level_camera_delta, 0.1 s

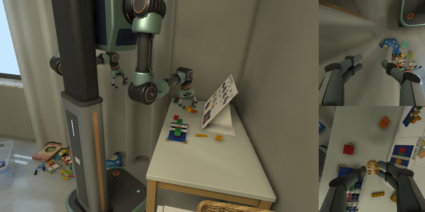R 204 459 1058, 24 94 25, 96 -28 10, 22, tips 0 -20 145, 12 20 146, -12 18 146. L -260 434 1333, 16 94 32, -71 33 -63, 43, tips 0 31 145, 12 -30 147, -12 -30 147. Base. Camera 569, 2 40 92, 100 -6 0

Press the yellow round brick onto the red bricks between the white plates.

R475499455495513509485t500523489i500480492m500484494 L500500500500500500500t500500500i500500500m500500500 B500500500
